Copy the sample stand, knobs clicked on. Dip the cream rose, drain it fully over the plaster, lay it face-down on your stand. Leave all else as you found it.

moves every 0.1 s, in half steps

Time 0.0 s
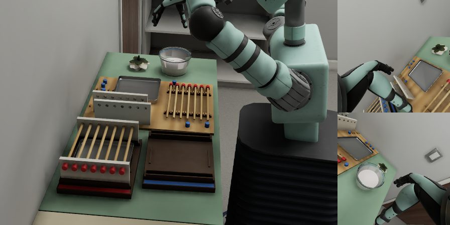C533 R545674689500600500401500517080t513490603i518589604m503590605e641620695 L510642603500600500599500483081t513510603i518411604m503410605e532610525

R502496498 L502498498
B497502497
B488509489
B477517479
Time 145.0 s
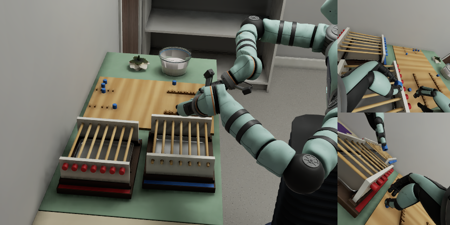C533 R541700560477596483403476498014t513526605i520553605m506553605e588659642 L526680532522549584590457501004t513472604i513449605m506462553e590664443

R529506470 L497492403526486485500e566494460
R510500474 L502496400526486485500e563502466
R503498485 L506504399523486484500e560510471
R503498495 L510512401523486484500e559528475
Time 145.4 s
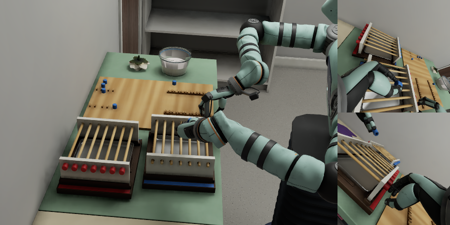C533 R544701555477596482403477497014t513526605i520553605m506553605e587660638 L526679510516528594584446501004t513472604i513449605m506462553e605663435

L522524407524488486500e556558482
L533538413522488486500e559578487
L543552421522488486500
L547562435520490488500
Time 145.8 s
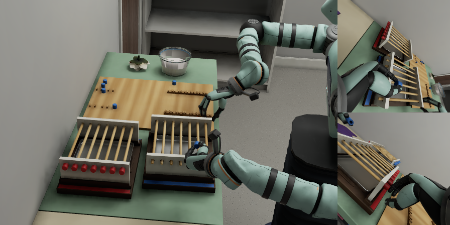C533 R544701554477596482403477497014t513526605i520553605m506553605e587660638 L531686490508510599578438499004t513472604i513449605m506462553e619676431

L545564455516492489500
L538560475511494492500e541564513
L524548500505498495500e521558516
L509532519e502532512
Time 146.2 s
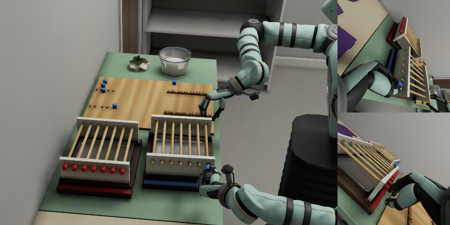C533 R544701554477596482403477497014t513526605i520553605m506553605e587660638 L538699483503500600575433497004t513472604i513449605m506462553e629689433

L503516516e495512505
L503502508500500500500
hold
L502496502
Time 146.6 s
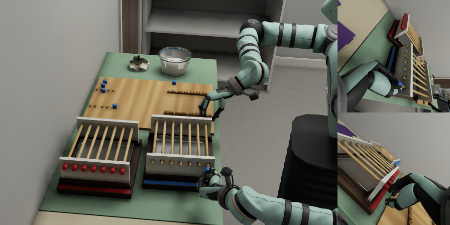C533 R544701554477596482403477497014t513526605i520553605m506553605e587660638 L538701485504500600574433497004t513472604i513449605m506462553e629691433

hold
L502496502
hold
hold
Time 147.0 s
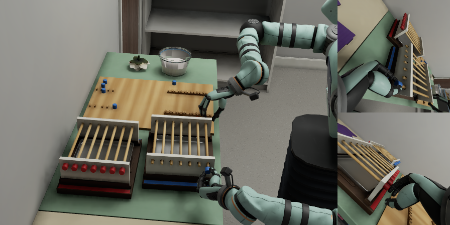C533 R544701554477596482403477497014t513526605i520553605m506553605e587660638 L538701485504500600574433497004t513472604i513449605m506462553e629691433

hold
R500496502 L503496508
R498496502 L505496515502498500500
R500496502498500500500 L503496518
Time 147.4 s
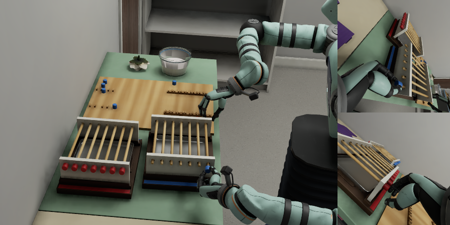C533 R544701555477596482403477497014t513526605i520553605m506553605e587660638 L539701487503499600574433497004t513472604i513449605m506462553e629691434

L503496516
R502496502
hold
hold
hold
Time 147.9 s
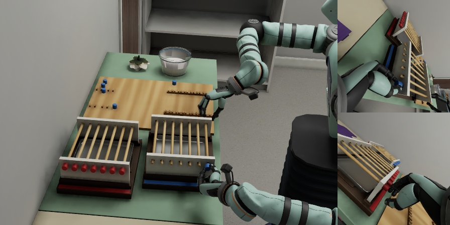C533 R544701555477596482403477497014t513526605i520553605m506553605e587660638 L539701489503499600574433497004t513472604i513449605m506462553e629691434

hold
L503498506
L504498509
hold
Lt501493498i501508498
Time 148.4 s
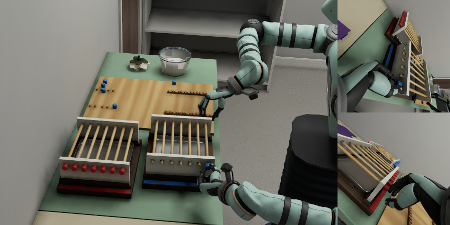C533 R544701555477596482403477497014t513526605i520552605m506553605e587660638 L539701490503499600574433497004t513472604i513449605m506462553e629691434

Lt500497499i500503499
Lt500501500i500499500
Lt500501500
Lt500502500i500498500
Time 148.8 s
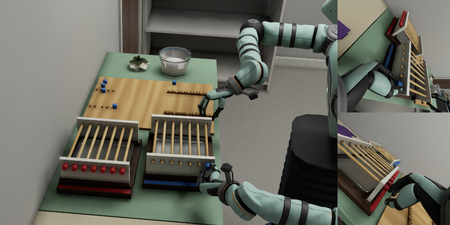C533 R544701555477596482403477497014t513526605i520552605m506553605e587660638 L539702490503499600574433497006t513474604i513448605m506462553e629691434

Lt500502500i500498500
Li500498500
Lm500500501
L502496500t500501500i500499500m500500503
L501496484t500502500i500499500m500500505
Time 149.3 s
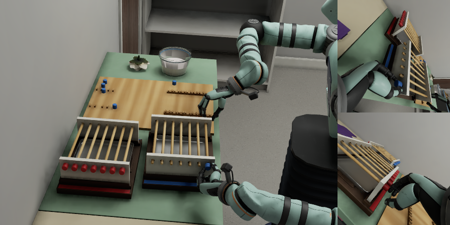C533 R544701555477596482403477497014t513526605i520553605m506553605e587660638 L539702489503499600574433497009t513476604i513445605m506462554e629691434

L502496467496500503500i500499500m500502505
L503494471492504510500m500501505
L503494485485508517500m500500504
L503492495480510522500m500500504
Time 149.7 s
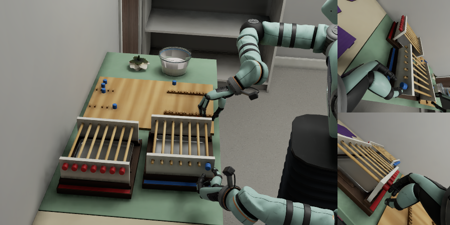C533 R544701554477596482403477497014t513526605i520553605m506553605e587660638 L539702484506506600579438499011t513477604i513444605m506464560e629691433

L504492499478510524500m500500502
L504490501478510524500
L504490501478510524500
L504492501476510527500
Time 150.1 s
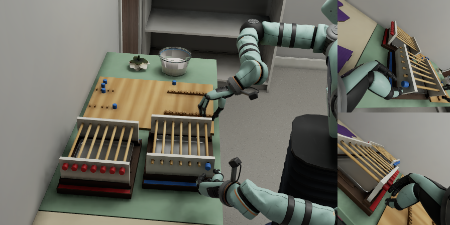C533 R544701555477596482403477497014t513526605i520553605m506553605e587660638 L539701483511524596589454502011t513477604i513444605m506464562e629691433

L506492501476510527500
L506492501476512525500
L506492501476512525500
L506492501478510526500
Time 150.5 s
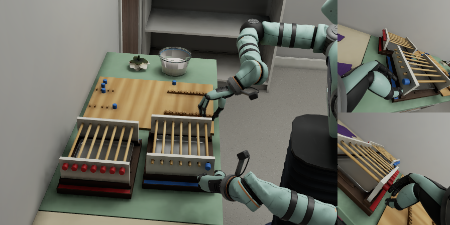C533 R544701555477596482403477497014t513526605i520553605m506553605e587660638 L540701483512544589596473501011t513477604i513444605m506464562e630691434

L506492501478510526500
L506492501476510525500
L506492501476510525500
L506492501478512526500m500500501
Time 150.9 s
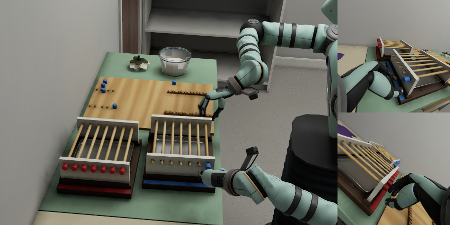C533 R544701555477596482403477497014t513526605i520553605m506553605e587660638 L541700482508561579600492496011t513477604i513444605m506464562e631693434

L507492503478512526500
L507492503476510525500
L506492501476510525500e499516508
L506492501478510524500
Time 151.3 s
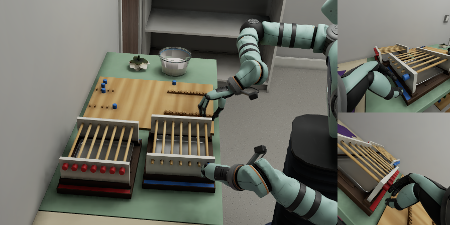C533 R544701555477596482403477497014t513526605i520553605m506553605e587660638 L541700482501575566599511487011t513477604i513444605m506464563e631696435

L509492503478512524500
L509494503476512525500
L507494503478510524500
L507494503480510524500
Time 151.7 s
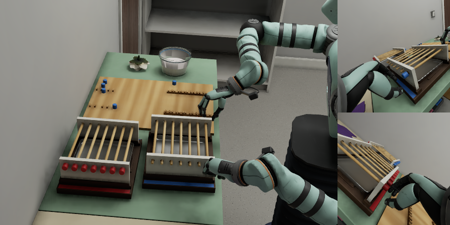C533 R544701555477596482403477497014t513526605i520553605m506553605e587660638 L542699482490585552594526476011t513477604i513444605m506464563e633699437

L507496507482508522500
L507502517488506514500
L504506524495504505500
L503502518
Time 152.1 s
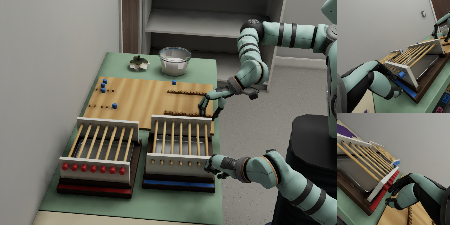C533 R544701555477596482403477497014t513526605i520553605m506553605e587660638 L543700484483588545589533468011t513477604i513444605m506464563e634702439

L503496508498500502500
L502496502
hold
hold
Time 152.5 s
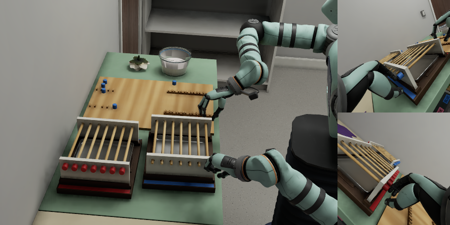C533 R544701555477596482403477497014t513526605i520553605m506553605e587660638 L543701485482588544589534468011t513477604i513444605m506464563e634702439

hold
hold
L503496504
R504496497 L502496510
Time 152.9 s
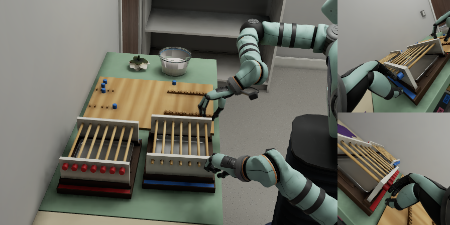C533 R544701555477596482403477497014t513526605i520553605m506553605e587660638 L543700485482588544589534468011t513477604i513444605m506464563e634702439

R503496493 L502496514
R503496491 L502496512
R502496489 L504498513i500498501
R504498487500498500500 L505498515502500500500i500496501
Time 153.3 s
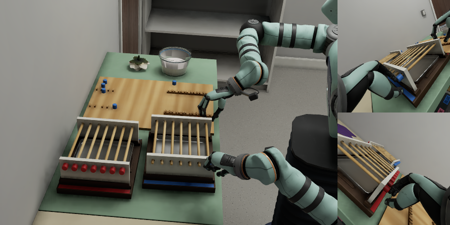C533 R543701554477596482403477498012t513526605i518549604m506553605e586660636 L542700486482588543589534469009t513477604i513447604m506464563e633702439

R506498487i502504501 L505498517
R506498487i503505502 L505498517i500494501
Ri504506502 Li500493502
Ri505507502 Li500492502
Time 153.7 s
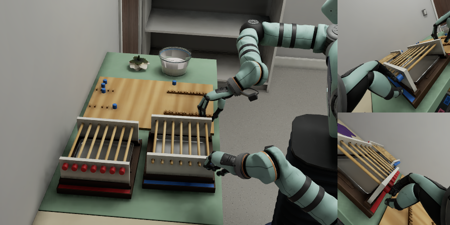C533 R543701553477596483403476498012t513526605i517549604m506553605e586660636 L542700487481588543589534470009t513477604i513448604m506464563e633702439

Ri505508502 Li500491502
Ri506509502 Li500491502
R505496495498498500500 L504498509i500490502
R505496503i506509502 L502496500500500500500i500489502e494504503
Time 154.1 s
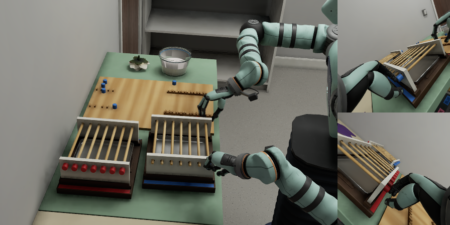C533 R543701554477596483403476498013t513526605i519551605m506553605e586660636 L542700487482588544589534470010t513477604i513447605m506464563e633702439

R503494516500500500500i506508502 L501482492i500489502e493496497
R500492533 L499464486t500502500i500491501e490480488
R496492556i500501500 L494444499500500500500i500499500e471462483
R493496576i497496499 L482430524498498498500i500504499
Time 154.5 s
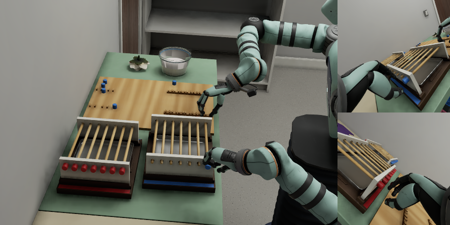C533 R543700561477596483403476499017t513526605i524559607m506553605e588659643 L541693485481588543590533471016t513479604i513436606m506464563e630698437

R492498591i496494499e533496579 L470432550496496499500i500506499
R490498601e539494582 L462444572495494497500
R490498603e547496583 L463458588495492495500
R490498601e550498576 L466472595495490495500
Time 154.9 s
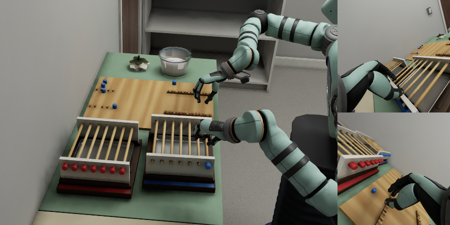C533 R540700582477596483403476498014t513526605i520553606m506553605e597659662 L533682500483590539592529473014t513479604i513441605m506464563e614681434

R491496595e551494566 L473486598493488495500e412418518
R492498589 L480498601491486494500e406436533
R493496572 L484506601490484492500e396470553
R495496552 L486512602490482492500e386506578
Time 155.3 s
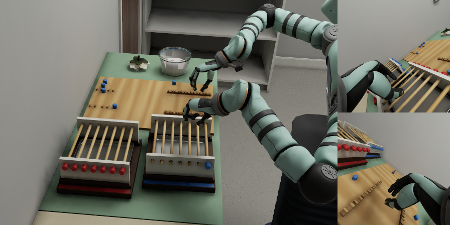C533 R538700602477596483403476498014t513526605i520553606m506553605e608657674 L528681521485594531596522482014t513479604i513441605m506464563e593667441

R499498527 L488518604488482492500e385522596
L490520603486482490500e394518609
R502498502 L496526602486480488500
L500532600486478488500
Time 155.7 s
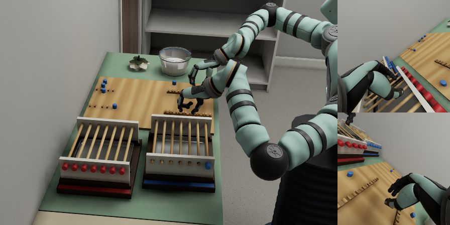C533 R537700605477596483403477498014t513526605i520553606m506553605e610657676 L525687543489598519599512495014t513479604i513441605m506464563e570670464

L504544591486478490500
R504496499 L509556584486478490500
L513564571486480488500
L515566560488482488500
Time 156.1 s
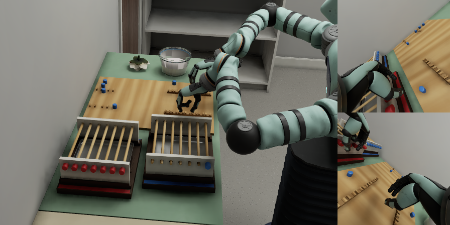C533 R537700605477596483403476499014t513526605i520553606m506553605e610657676 L526700562496600506599504511014t513479604i513441605m506464563e559671488

L514552544490486492500
L511536528493490495500
L509518515498494498500
L505504503
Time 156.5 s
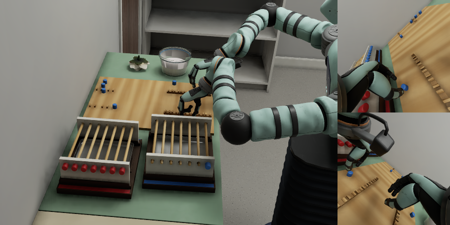C533 R537700605477596483403476498014t513526605i520553606m506553605e610657676 L528710569500600500598500519014t513479604i513441605m506464563e558672499

hold
hold
hold
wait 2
R502498498 L502496498
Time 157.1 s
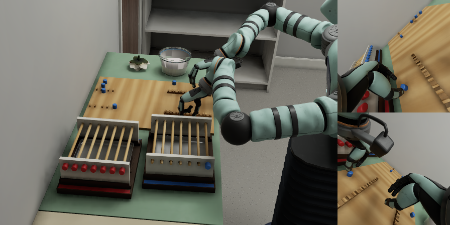C533 R537700605477596483403476499014t513526605i520553606m506553605e610657676 L528710569500600500598500519014t513479604i513441605m506464563e558673499

R501498496
hold
L502498498
hold
hold
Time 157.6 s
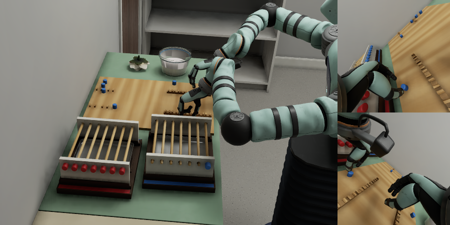C533 R537700605477596483403476498014t513526605i520553606m506553605e610657676 L528710569500600500598500519014t513479604i513441605m506464563e558673499

L504512497
L504526497e506530501
L502530500
L502526500
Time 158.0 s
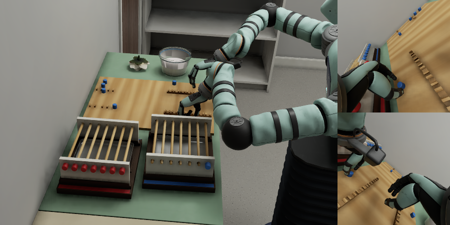C533 R537700605477596483403476498014t513526605i520553606m506553605e610657676 L528715569500600500598500519014t513479604i513441605m506464563e559677498

L502514498
hold
L504496499
Lt500499500i500503500
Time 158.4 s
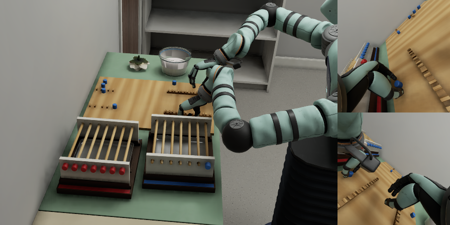C533 R537700605477596483403476498014t513526605i520553606m506553605e610657676 L528717568500600500598500519014t513479604i513441605m506464563e559679498

Lt500497500i500505500
Li500505500
Lt500496500i500506500
Lt500497500i500506500
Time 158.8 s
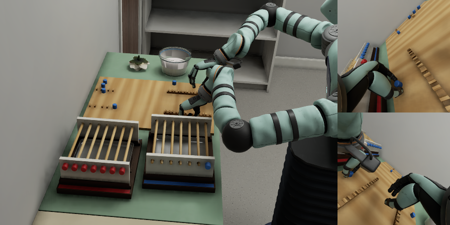C533 R537700605477596483403476498014t513526605i520553606m506553605e610657676 L528717569500600500598500519009t513476604i513447606m506464563e559679498

Lt500497500i501506500
Lt500497500i501506500
Lt500497499i501504498m500500499
Lt501492498i501508497m500500498
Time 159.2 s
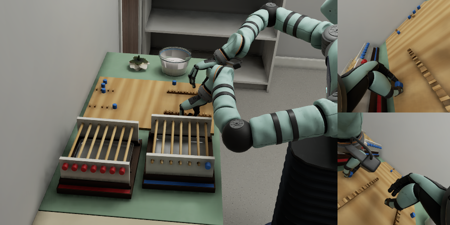C533 R537700605477596483403476498014t513526605i520553606m506553605e610657676 L528717569500600500598500519006t513476605i513450606m506464563e559678498

Lt501488496i502511495m500500497
hold
Lt501487496i502511496m500500497
Lt501488497m500500497
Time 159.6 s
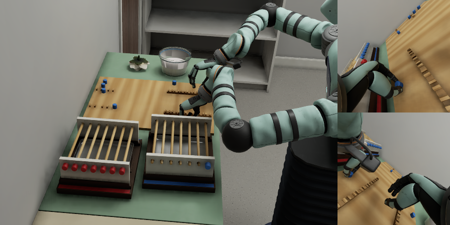C533 R537700605477596483403476498014t513526605i520553606m506553605e610657676 L528717568500600500598500519004t513474604i514451605m506464560e559679498

hold
Lm500500497
R501496496 L502494498
R502498477 L502478498
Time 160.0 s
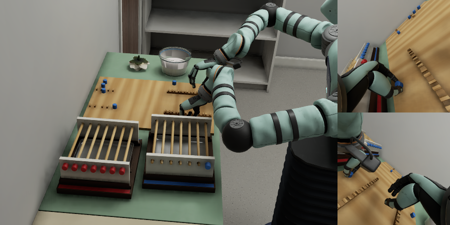C533 R537700605477596483403476498014t513526605i520553606m506553605e610657676 L528717568500600500598500519004t513474604i514451605m506464556e559678498

R502500455 L503458493502500500500t502488496m500500498
R504498432500498500500 L502440479509498496500
R504498412 L503428463517496495500
R503498402 L503424449523494494500m500499498
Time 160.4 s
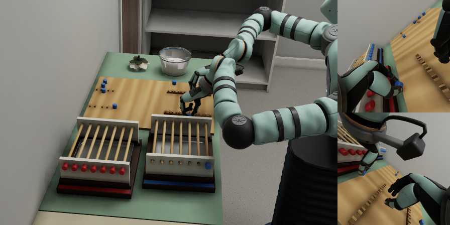C533 R537701591477596482403477498014t513526605i520553606m506553605e601659667 L528705565502600507598497521004t513474604i514451605m506463554e559671492

R504498398e448506424 L503424438527492491500
R504498398e453502419 L504428434531492490500
R505498402498498500500e461506418 L504434432531492490500
R505498414e470506426 L504446432531492490500e537500422
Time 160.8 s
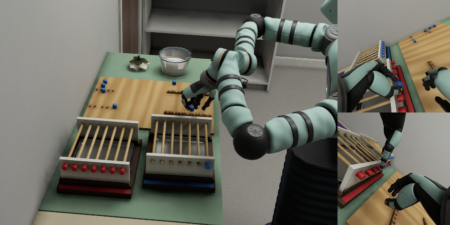C533 R538701568478596482403477497014t513526605i520553606m506553605e590660649 L529689551507595530596485524005t513474604i514451605m506462553e564666473

R504498430 L504458434533492490500
R501498449 L504466434533492490500
R501494463 L502472435531492490500
R503496483 L505478436530492488500
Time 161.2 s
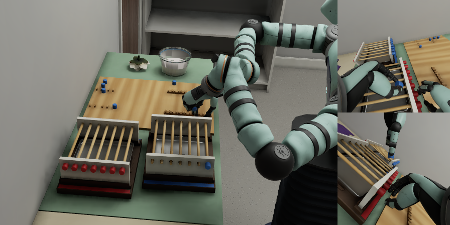C533 R538701555478596482403477497014t513526605i520553606m506553605e587660637 L529681536511584554593472525005t513474604i514451605m506462553e576667456

L505482436530490488500e559514443
L505486436531490490500e562520448
L504490434531492490500e561522454
L504494434531492490500
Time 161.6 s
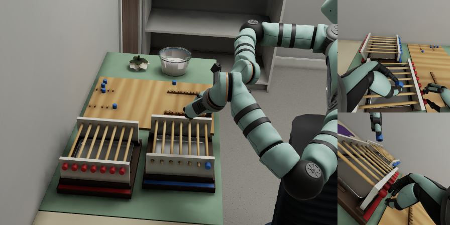C533 R538701555478596482403477497014t513526605i520552606m506553605e587660637 L530678522513567573588459522005t513474604i514451605m506462553e590670443

L505498436533492490500
L507500436533492490500
L507506436531492490500e548554487
Ri500501499 L505512436531492490500e544560494
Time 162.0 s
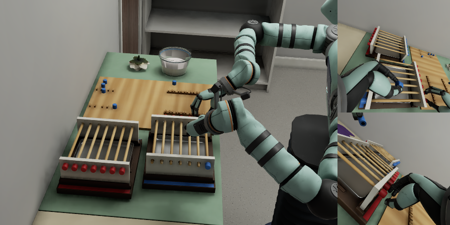C533 R538701555478596482403477497014t513526605i520552606m506553605e587660637 L530678508512545588584447516005t513474604i514451605m506462553e603679437

L505520436531492490500e542560498
L507532436531492490500e541562505
L507540438531492490500e540562509
L507552440531492490500
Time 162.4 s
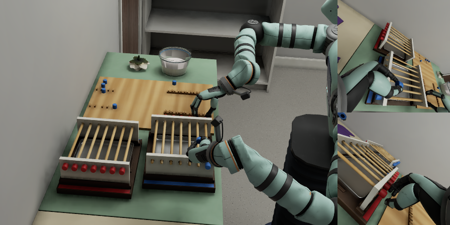C533 R538701555478596482403477497014t513526605i520553604m506553605e587660637 L531684493508521597579438507005t513474604i514451605m506462553e613692438

Ri500500501 L506562444531492490500
L505562459525492491500
L504556477519494494500
L504542501
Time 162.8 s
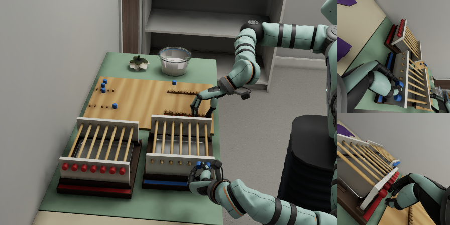C533 R538701555478596482403477497014t513526605i520553605m506553605e586660637 L532698483503501600574433498005t513474604i514451605m506462553e620703442

L503526518502500500500
L503512516
hold
hold
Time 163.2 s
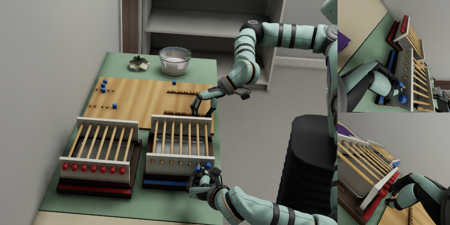C533 R538701555478596482403477497014t513526605i520553605m506553605e586660637 L532702485503499600574433497005t513474604i514451605m506462553e621706443

hold
hold
hold
hold
R503496504 L503496504
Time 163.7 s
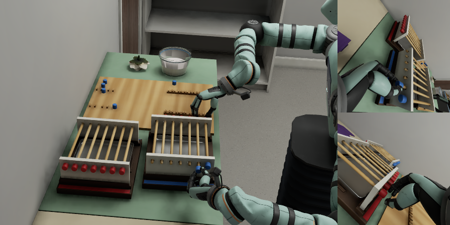C533 R538701555478596482403477497014t513526605i520553605m506553605e586660637 L532702485503500600574433497005t513474604i514451605m506462553e621706443

hold
hold
hold
R500496502 L504496509
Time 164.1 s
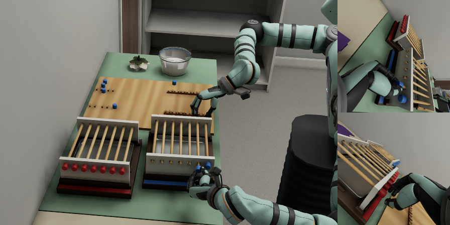C533 R538701555478596482403477497014t513526605i520553605m506553605e587660637 L532702486503500600574433497005t513474604i514451605m506462553e621706443

R500494502 L503498516502498500500e498510511
R500494502 L503498518e498512511
L503496516e497506507
L502496510e496504503
